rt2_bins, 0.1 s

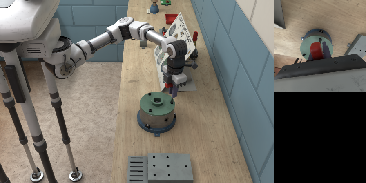R 743 -81 163, 0 1 -100, 48 -87 -1, 17. Base. Camera 610 -1055 957, -2 78 -63, 100 2 0

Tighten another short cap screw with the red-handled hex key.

0 128 128 128 128 128 127 255 128 128 128
